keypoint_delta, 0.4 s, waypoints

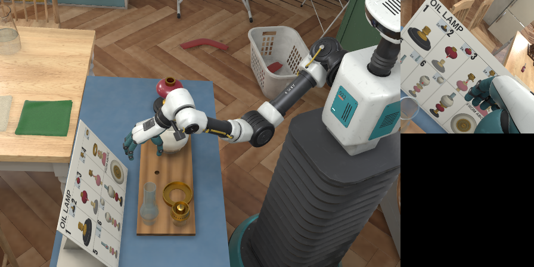R -73 1089 913, 0 100 0, -98 0 -21, 72, tips 15 4 124, 21 90 126, 4 91 125, -13 91 122, -27 92 108. Base. Camera 2121, 7 73 68, 100 -9 0

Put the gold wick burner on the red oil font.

R515487491501501516501501484t500500500i500500500m500500500r500500500l500500500 B500500500
